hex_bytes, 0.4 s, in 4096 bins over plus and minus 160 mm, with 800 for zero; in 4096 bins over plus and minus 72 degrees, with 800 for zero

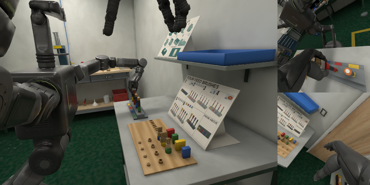R 9 -35 286, 1 100 0, 98 -1 21, 96, tips 15 -12 123, 21 106 124, 4 106 125, -13 107 122, -28 104 102. L -58 315 1136, 0 100 -1, 63 1 78, 24, tips 15 -27 124, 24 -66 125, 6 -66 125, -10 -43 56, -22 -42 51. Base. Camera 462, -2 28 96, 100 7 0

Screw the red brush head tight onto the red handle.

8087F97FB800800800000800800800800800800800800800800800800800800800808800800800800800AAD8058358038027C38037FF7BF804800800800800800800800800800
